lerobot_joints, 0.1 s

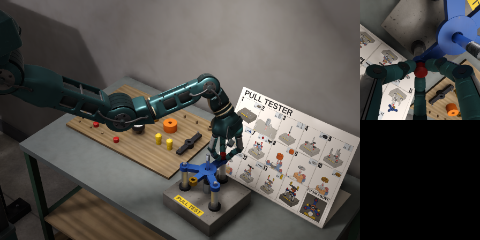R joints 38 50 57 -25 -79 -140, 516 -396 170, -2 4 -100, -17 98 4, 18, tips 0 -16 152, 15 9 153, -16 9 152. Torso joints 798. Base. Camera -565 -1063 1271, 63 49 -61, 61 -80 -1
{"j1.pos": 38.1, "j2.pos": 49.9, "j3.pos": 57.3, "j4.pos": -25.1, "j5.pos": -78.8, "j6.pos": -139.6, "grip.pos": 12, "thumb_x.pos": 0.0, "thumb_y.pos": -15.7, "thumb_z.pos": 152.0, "index_x.pos": 15.4, "index_y.pos": 8.9, "index_z.pos": 152.6, "middle_x.pos": -15.7, "middle_y.pos": 9.1, "middle_z.pos": 152.5, "t1.pos": 798.1, "forward.pos": 0.0, "left.pos": 0.0, "turn_left.pos": 0.0}

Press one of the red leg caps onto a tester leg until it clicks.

{"j1.pos": 38.1, "j2.pos": 49.8, "j3.pos": 57.2, "j4.pos": -25.1, "j5.pos": -78.7, "j6.pos": -139.5, "grip.pos": 13, "thumb_x.pos": 0.0, "thumb_y.pos": -17.1, "thumb_z.pos": 151.0, "index_x.pos": 15.6, "index_y.pos": 9.4, "index_z.pos": 151.9, "middle_x.pos": -16.7, "middle_y.pos": 9.5, "middle_z.pos": 151.4, "t1.pos": 798.0, "forward.pos": 0.0, "left.pos": 0.0, "turn_left.pos": 0.0}
